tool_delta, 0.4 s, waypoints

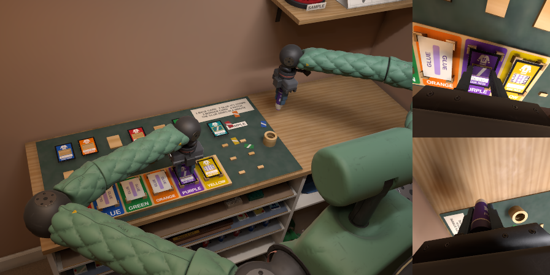R 380 1041 1325, 0 100 0, 39 0 -92, 29. L 4 1115 971, 0 100 0, 92 0 40, 38. Base. Camera 1163, 5 69 72, 100 -7 0

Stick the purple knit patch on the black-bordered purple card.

R500500500500500500492 L500499502500500500506 B500500500
